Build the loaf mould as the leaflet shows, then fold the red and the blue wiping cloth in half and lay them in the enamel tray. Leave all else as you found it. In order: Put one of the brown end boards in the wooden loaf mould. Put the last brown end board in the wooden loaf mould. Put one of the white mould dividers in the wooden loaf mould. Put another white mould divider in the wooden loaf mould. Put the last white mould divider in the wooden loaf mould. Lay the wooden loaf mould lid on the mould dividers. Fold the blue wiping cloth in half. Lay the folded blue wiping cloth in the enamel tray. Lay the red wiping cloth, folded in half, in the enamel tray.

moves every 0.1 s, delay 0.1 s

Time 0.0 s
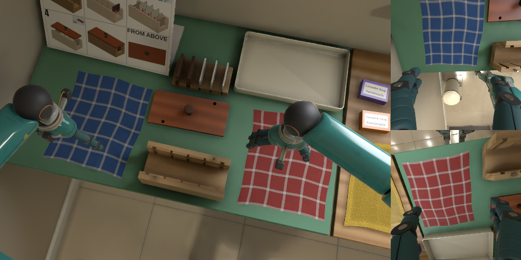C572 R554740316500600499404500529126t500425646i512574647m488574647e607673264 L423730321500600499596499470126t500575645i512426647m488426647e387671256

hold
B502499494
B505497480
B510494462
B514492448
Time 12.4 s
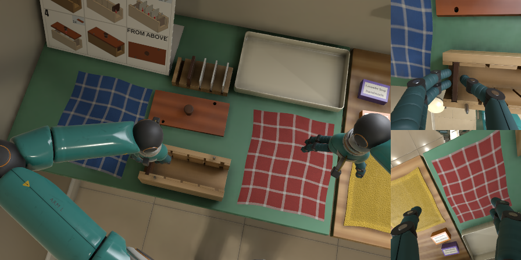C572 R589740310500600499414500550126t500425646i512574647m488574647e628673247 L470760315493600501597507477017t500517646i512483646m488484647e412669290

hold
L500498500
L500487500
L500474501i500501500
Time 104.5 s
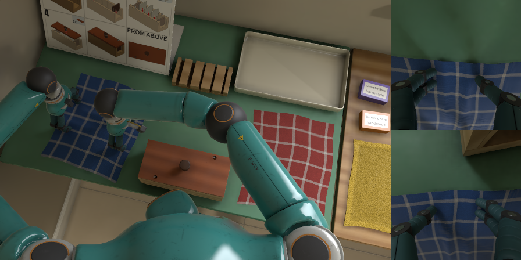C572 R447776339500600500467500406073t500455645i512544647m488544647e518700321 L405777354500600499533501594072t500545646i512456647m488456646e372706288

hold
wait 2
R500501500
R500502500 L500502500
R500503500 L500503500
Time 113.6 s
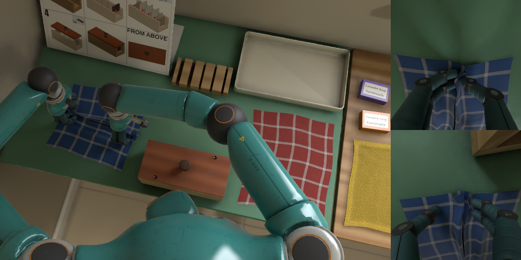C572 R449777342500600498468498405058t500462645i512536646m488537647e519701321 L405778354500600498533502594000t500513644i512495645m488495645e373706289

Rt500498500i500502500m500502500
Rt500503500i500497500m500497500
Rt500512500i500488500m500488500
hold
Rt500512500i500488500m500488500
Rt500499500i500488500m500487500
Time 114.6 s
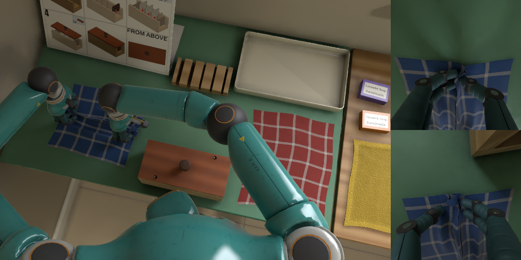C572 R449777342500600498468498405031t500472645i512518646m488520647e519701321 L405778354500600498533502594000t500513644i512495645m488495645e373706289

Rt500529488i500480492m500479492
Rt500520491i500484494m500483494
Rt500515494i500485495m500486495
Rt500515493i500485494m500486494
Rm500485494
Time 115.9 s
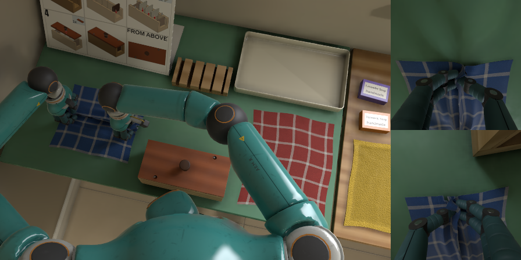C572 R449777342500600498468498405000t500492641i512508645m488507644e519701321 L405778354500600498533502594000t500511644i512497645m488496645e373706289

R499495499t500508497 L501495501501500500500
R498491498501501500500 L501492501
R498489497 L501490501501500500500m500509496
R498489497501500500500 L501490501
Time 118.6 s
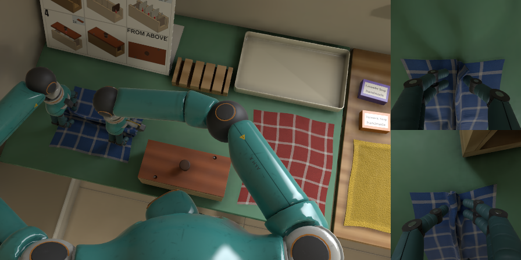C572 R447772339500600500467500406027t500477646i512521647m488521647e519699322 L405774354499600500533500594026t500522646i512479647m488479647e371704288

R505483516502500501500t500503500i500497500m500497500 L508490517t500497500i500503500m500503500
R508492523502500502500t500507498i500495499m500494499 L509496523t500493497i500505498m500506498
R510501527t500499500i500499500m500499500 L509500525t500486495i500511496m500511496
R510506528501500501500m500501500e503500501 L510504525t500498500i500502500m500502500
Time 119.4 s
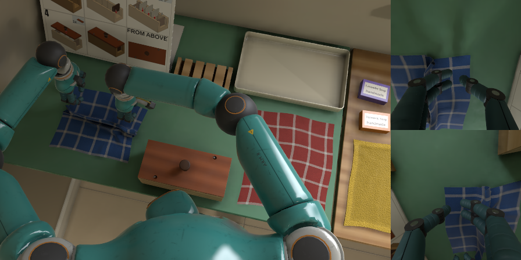C572 R453768355496600505467504406017t500482645i512516646m488517646e523696324 L411770369500600500533500594012t500515645i512485646m488486646e383705301

R500518501 L501516501
R500511500 L500510500
R500503500
hold
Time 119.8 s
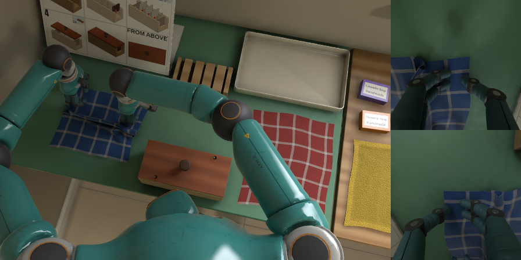C572 R453776356496600505467504406018t500482645i512516646m488517647e522700323 L412777371499600500533500594017t500518646i512484647m488483647e385708302

hold
R500501500
L500502499
R500502500
Lt500501500m500499500
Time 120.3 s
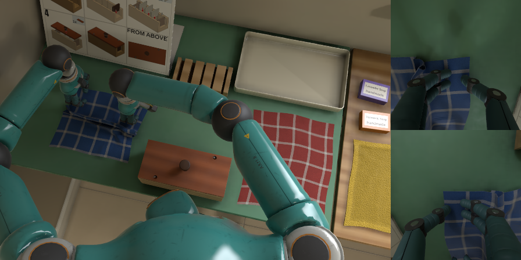C572 R453776356496600505467504406018t500482645i512516646m488517647e522700323 L412777370499600500533500594017t500518646i512484647m488483647e385708301

R500502502 L500502501
R503502508501500501500i500501501 L502502505i500499500
R505502515502500502500i500501501 L504502510
R507501519503500502500 L505502514
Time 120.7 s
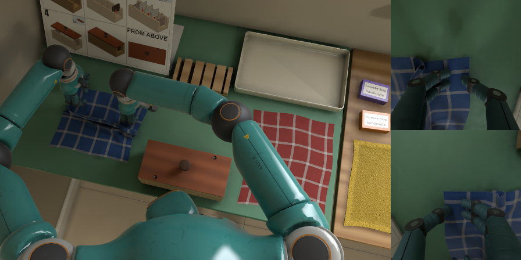C572 R453777357495600506467504406018t500482645i512517646m488517647e522701323 L412777371499600500533500594018t500518645i512483647m488482647e386708302

R508502520503500501500 L505502515
R508502521503500501500i500496499 L505502515t500498499i500502499
R508501521504501502500i500495499 L506502516t500494498i500505499m500509498
R508501521504500502500i500494499 L506501516t500490497i500507498m500512497
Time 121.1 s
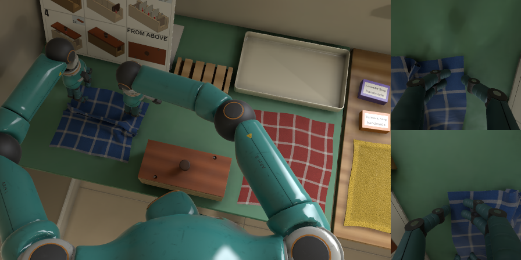C572 R456776364493599509467506406020t500482645i512521647m488517647e523701323 L414777376499600499533501594022t500518645i512483646m488476648e391708306

R508500520503500502500i500494499 L506501515t500491497i500507498m500513497
R508500520503500501500i500494499 L505500514t500505502i500496501m500503500
R508500519504500501500 L504500514i500494502
R506499518503500502500 L505500513
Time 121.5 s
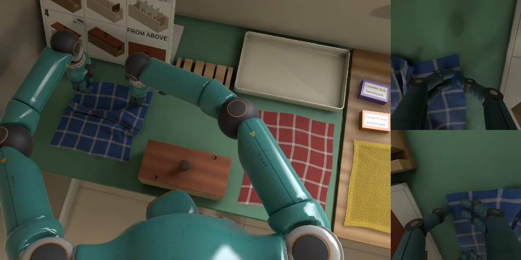C572 R459776373490599513466509406018t500482645i512516646m488517647e525701324 L416778382499600500533501594006t500510643i512489645m488486645e398707311

R506499517503500502500i500499500 L504502511
R503500510i500502500 L503502508500500499500
hold
Ri500503500
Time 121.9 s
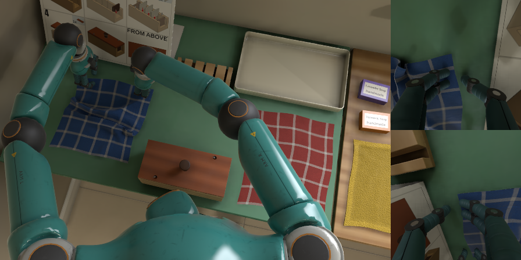C572 R461776379488598517466512407017t500482645i512514646m488517647e525701324 L417777387500600500533501594020t500518646i512480647m488482647e405706314

Li500504499
R500498500t500496500i500506500m500504500 L501501501t500505500i500500499m500496500
R499488499498500499500t500490500i500510500m500510500 L500493500t500510500i500494499m500490500
R498478495497500498500 L499483497i500492499m500491500
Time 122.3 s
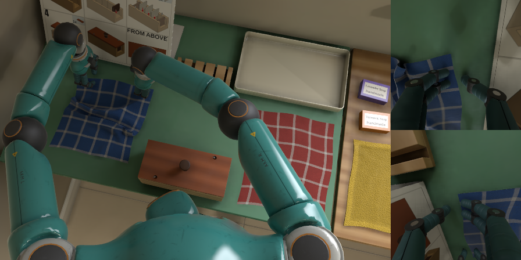C572 R461776379488598517466512407020t500481645i512518646m488518647e526701324 L417777387500600499533501594021t500519646i512480647m488482647e405706315

R492480481496500497500 L494480487i500494500
R487489465494500496500 L491486476
R483496456494500496500 L487494466500500500500
R482499453494500496500e495497499 L485497461
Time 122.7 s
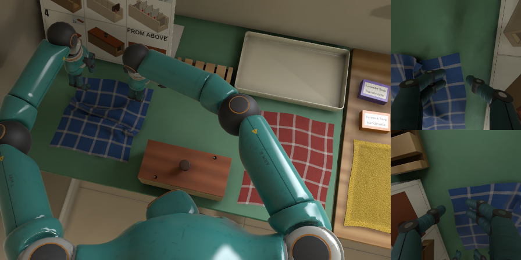C572 R458768371492599511467508406037t500472645i512526646m488527647e525697325 L416771382500600500533500594037t500528646i512473646m488473647e395704310

R483502453494500496500e491498497 L485500460
R484501456494500496500 L486500464
R487500465495500497500 L489500473500500500500
R492501476 L493501481
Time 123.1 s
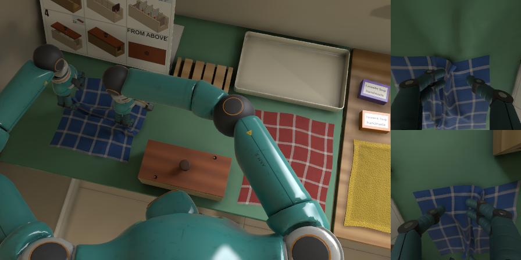C572 R451768351498600503467502406038t500472645i512527646m488527647e522697324 L409770365500600501533499594037t500528646i512473646m488473647e379704297

R496501488498500499500 L497501491
L500500498
hold
hold
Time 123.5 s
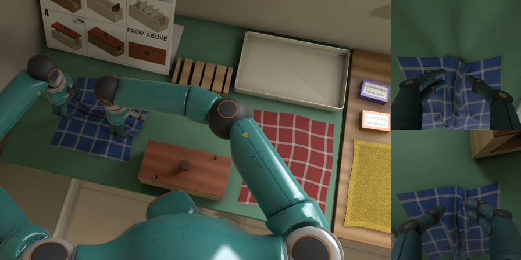C572 R449768344500600500467500406038t500472645i512527646m488527647e520697323 L407770360500600501533499594037t500528646i512473646m488473647e375703293

hold
R496501490t500508500i500492500m500492500 L496500488t500495500i500508500m500505500
R491502479t500503500i500498500m500497500 L493500475i500510500
R489503473t500513496i500491498m500490497 L490500468t500495500i500505500m500505500
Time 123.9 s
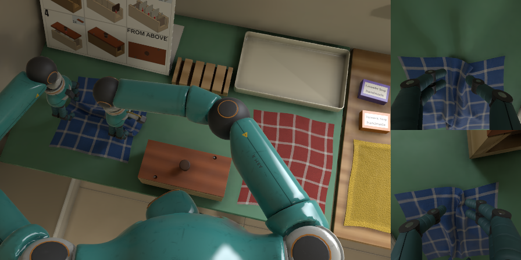C572 R448768342500600500467500406031t500475645i512523646m488524647e519697323 L406770357500600500533500594032t500525646i512476646m488475647e374703291

R489503472t500505500i500496500m500495500 L490501468t500495500i500505500m500505500
R491508477500500501500 L491506472499500500500t500495500m500505500
R493513482t500500502i500498501m500498501 L493510476t500496499i500503499m500503499
R496517490t500509497i500493498m500493498 L496516485t500490496i500508497m500508497
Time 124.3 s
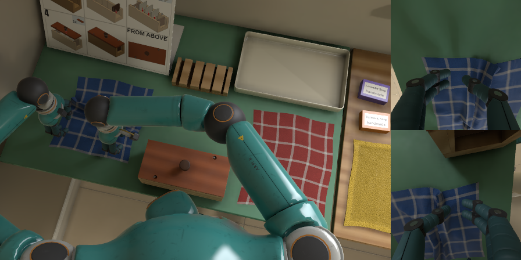C572 R444771331499600500467500406020t500481645i512519646m488518646e517699321 L402771344500600500533500594020t500519646i512483646m488481647e366700281

R498517496t500501500i500498500m500499500 L499518494t500497499i500502499m500502499
R500511500t500498501i500500501 L499513499t500494498i500504499m500505499
Lt500504502i500496502m500498502
Rt500498501
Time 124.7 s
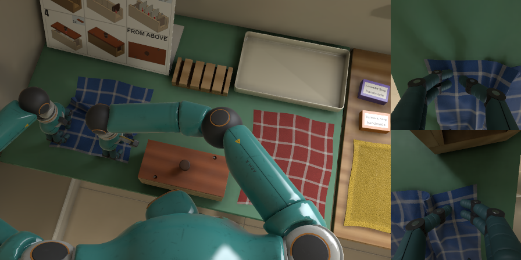C572 R443776329499600500467500406016t500483645i512517646m488516646e516703319 L402777341500600500533500594010t500513643i512487645m488486645e365702278

L501500500
hold
hold
R500501500 L500501500
R500502500 L500502500
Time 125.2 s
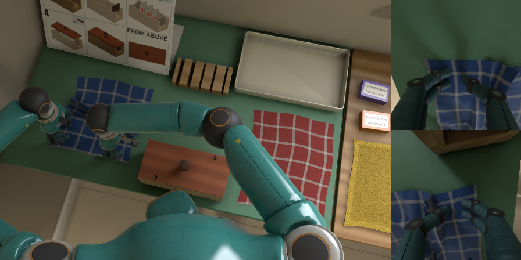C572 R443776329499600500467500406018t500482646i512517647m488517646e516703319 L402777341500600500533500594017t500517645i512483647m488483647e365702278

R500503500 L500503500
R500503500 L500504500
R500504500
hold
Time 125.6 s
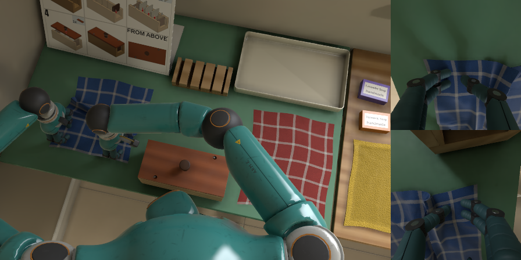C572 R443777329499600500467500406018t500482646i512517647m488517646e516703319 L402777341500600500533500594017t500518645i512483646m488484646e365703278

R499503497 L499504497
R498503493 L498503493m500499500
R496503489 L496503489
R495503487t500502499i500502500 L495503487t500499500m500498501
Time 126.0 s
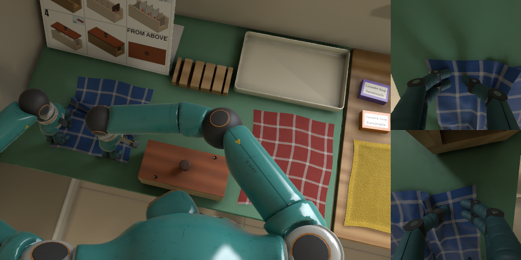C572 R443777328499600501467500406020t500479646i512516646m488517646e516703319 L401777340500600500533500594019t500520646i512484646m488484646e364702277

R495503485499499500500t500505498 L495503486t500497500
R495502485t500507498 L495504486t500496499
R495502486t500506498i500499500m500499500 L494504486t500494499
R495502487t500508498i500495499m500496499 L494504486
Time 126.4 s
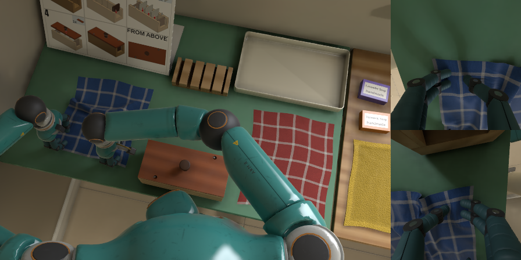C572 R441777323499600501467501405018t500480645i512516646m488516646e515703318 L400777336500600501533499594021t500522647i512484646m488484647e362700274

R495502486t500510496i500493498m500493498 L495504486t500493498
R495502486t500509497 L494503485t500492498m500498500
R496501488t500504499i500498500m500498500 L494504485
R496501489t500499501i500501501m500502501 L495503486m500496501
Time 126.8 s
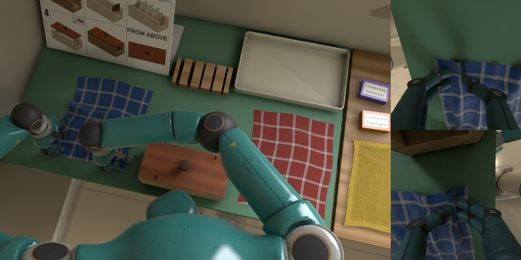C572 R439777318499600500467500405002t500490642i512508644m488508644e513704317 L398777330500600501533499594016t500518645i512484646m488485646e360698270

R496501489t500497502i500502502m500503502 L495503487t500496499i500497501
R495502488t500497502i500503502 L495503487
R496503490t500498501i500503502m500503502 L496503489t500498499
Ri500503501m500503501 Lt500500499m500495502
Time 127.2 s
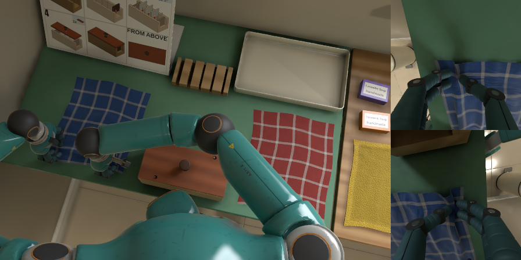C572 R438777314499600501467501406010t500483645i512509645m488510645e512704316 L397777326500600500533500594012t500515645i512485646m488485646e359696266

R498504495 Lt500501500i500496502
Rt500503500 Lt500502501i500495502m500494502
Ri500502501m500502501 Lt500503501
Li500494502m500493502
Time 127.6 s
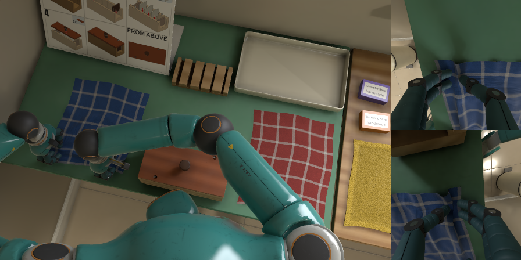C572 R438777314499600501467501406014t500480646i512511645m488511646e511704316 L397777326500600500533500594013t500515645i512485646m488485646e358695266

Lt500503501
R499501498t500503499i500502501m500501500 L498500498499499500500t500509501i500488502m500487502
R500492500497498500500t500500499i500506501m500505500 L499492499499498500500t500514501i500482502m500481502
R502484506497497500500t500495500i500511501m500510501 L500484505498497500500t500514500i500482501m500482501
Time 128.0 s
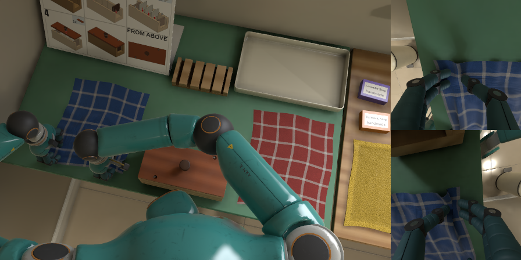C572 R437776313500600500468500405014t500481646i512512646m488513646e511704316 L397777325500600499532501595024t500521645i512480647m488479647e358695266

R506483519497497501500t500492500i500513500m500512500 L504482516498497501500t500505500i500493500m500494500
R511489530496496501500t500493500 L508488527497496501500t500499500i500502499m500503499
R515496540496496501500 L510495536497496501500i500506499m500507499
R515500543496496501500 L511499540497496501500
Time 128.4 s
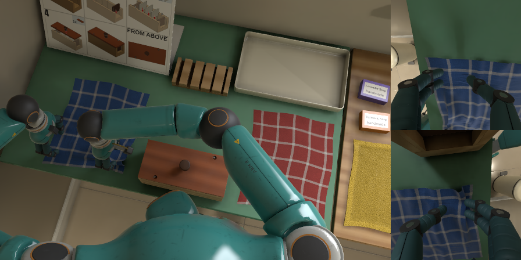C572 R441770322499600495473495404034t500474645i512525646m488524646e515702319 L399771333499600496527504596041t500528646i512470647m488470647e360696271

R514501541497496501500 L511501538497496501500
R513501535498496500500 L510500533498496500500
R510501527499497500500 L507500525499497500500
R506501517499498500500 L504501516499498501500
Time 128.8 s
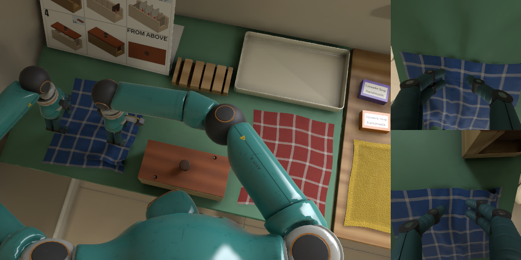C572 R447771339498600491479491403036t500473645i512526646m488526646e518701321 L403771349499600492522508597036t500527646i512473647m488474647e369702286

R502501508 L502501507
L501501502
R500500500
hold
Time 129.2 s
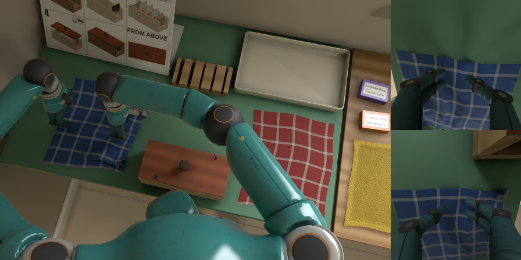C572 R447771342498600490480490403036t500473645i512526646m488526646e517701320 L404771352498600491520509597036t500527646i512473647m488474647e373703290

hold
hold
R499505494503501500500t500494500i500506500m500507500 L499506495503500499500t500506500i500495500m500494500
R498510488506501499500t500493500i500507500e505501502 L498512490506501499500t500507500i500494500m500493500
R498514489506501499500m500506500e502503500 L499514491505501499500i500494500
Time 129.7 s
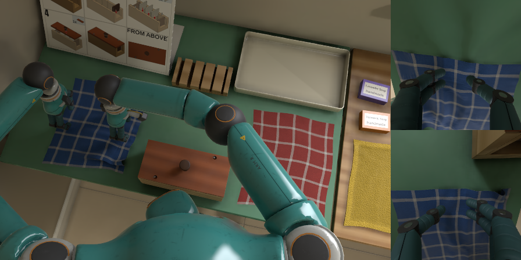C572 R447771342498600492479492402038t500472645i512527646m488527646e518701321 L404772351499600493520507598038t500528646i512473647m488473647e372704289

R498513494 L499513495503500499500
R499509497 L500509498
hold
hold
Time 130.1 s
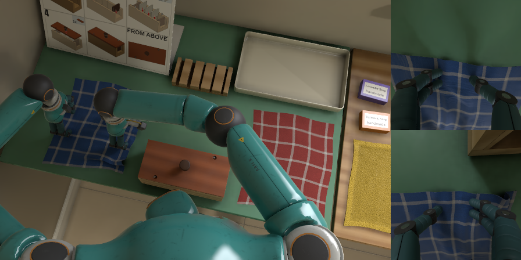C572 R447776338499600497478497402049t500466645i512533647m488533646e518703320 L403777349500600498521502598050t500534646i512467647m488467647e369705284

hold
R500501500 L500501500
R500503500 L500503500
R500504500 L500504500
R500504500 L500504500
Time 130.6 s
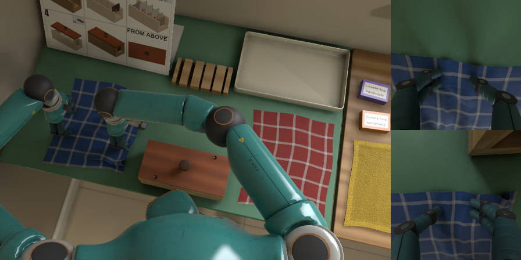C572 R447777338499600498478498402049t500466645i512533647m488533646e518703320 L403777349500600498521502598050t500534646i512467647m488467647e369705284

R500505500500500500500 L500505500
hold
R500504500
Rt500499501
R500504500
hold
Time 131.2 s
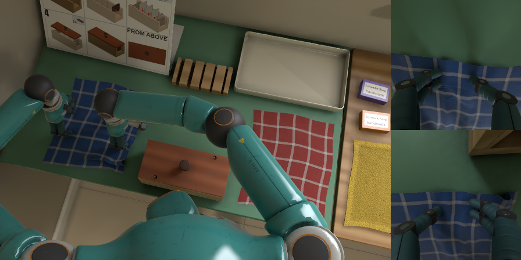C572 R447777338499600498478498402049t500466645i512533646m488533646e518703320 L403778349500600498521502598050t500534645i512467646m488467646e370706285

hold
R500504500500500500500m500501501
R500504500501500500500
R500504500501500499500i500501501 Lt500501500
Lm500501501
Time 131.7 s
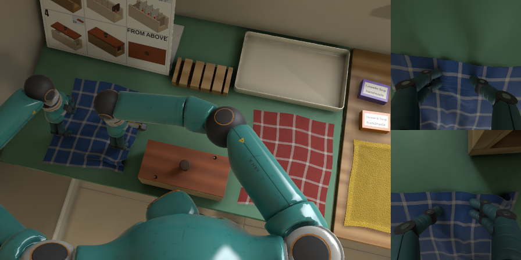C572 R447777338499600499478499402049t500466646i512533646m488532646e518703320 L403778349500600498521502598050t500534645i512467646m488467646e370706285

hold
Rm500503501
hold
Ri500502501
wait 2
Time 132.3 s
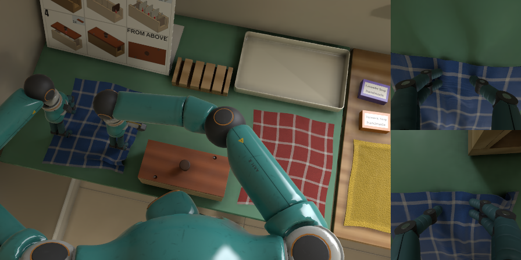C572 R447777338500600500478499402049t500466646i512532647m488532647e518703320 L403777349500600498521502598050t500534645i512467646m488467647e370706285

R500504500500500500500 L500505500500500500500
Rt500509499i500492500m500492500 Lt500492500i500508500m500509500
Rt500512500i500488500m500488500 Lt500488500i500512500m500512500
Rt500513500i500488500m500488500 Lt500488500i500512500m500505500
Rt500513500i500495500m500487500 Lt500488500i500512500m500500499
Ri500498499 Lt500493500i500505500m500502499
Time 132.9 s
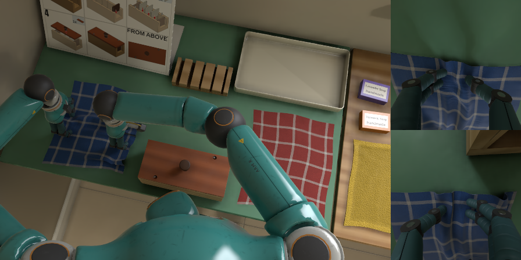C572 R446777338499600499479499402033t500475646i512527647m488523647e518703320 L403777348500600498521503598035t500525646i512477647m488468647e370706285

Rt500513495i500487497m500492497 Lt500488496i500508497m500513497
Rt500524489i500476493m500484493 Lt500478490i500519493m500522495
Rt500530484i500471490m500479490 Lt500471485i500526490m500526492
Rt500521489 Lt500479489m500520494
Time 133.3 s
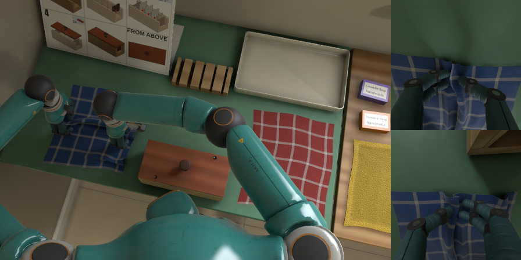C572 R446777338500600499479499402000t500494640i512514644m488509643e518703320 L403778348499600497521503598005t500507640i512486644m488483643e370706285

Rt500515492i500485494m500485494 Lt500487494i500515495m500514496
Rt500513493i500488496m500486495 Li500516494
Rt500512494i500489496m500487495 Lt500487493m500513495
Rt500511495i500490497m500488496 Lt500487494i500515494m500512495
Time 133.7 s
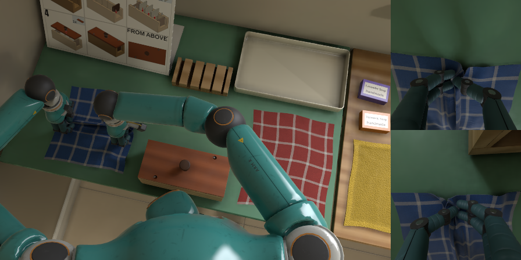C572 R447777338500600500478500402000t500496640i512509643m488509644e518703320 L404778349500600498521502598000t500503639i512491643m488489643e370706285

Rt500509497i500492498m500490497 Lt500490496i500512496m500509497
Rt500508497i500493498m500491497 Lt500492497i500511496m500508497
Ri500492497 Lt500493497i500511496m500508497
Rm500490496 L499503500t500493497i500511496m500508497
Ri500492497m500491497 Li500510497m500507498
Rt500508497 Lt500494498
R500500501 L499501500
R500496501 L499497500
R499492501m500490496 L500493500t500493497i500510496
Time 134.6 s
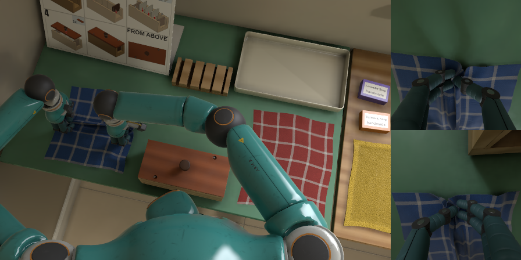C572 R447777338500600500478500402000t500496642i512509645m488509645e518703320 L404778349500600498521502598000t500504641i512492645m488489645e370706285

R499490500 L501490500501500500500
R499490499 L501490499
R499491499 L501491499501500499500
R499493500 L500493500
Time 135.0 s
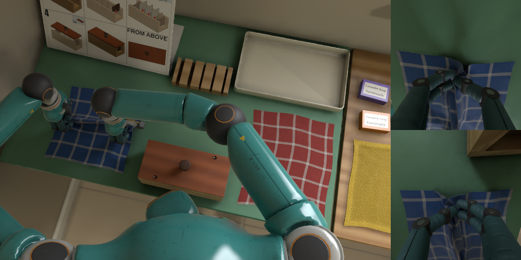C572 R446772339500600500478500402000t500496642i512509645m488509645e518701321 L404774349500600499521501598000t500504641i512492645m488489645e369704284

R500497500
Lt500493497
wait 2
Li500511496
Lm500508497
hold
Lt500492496
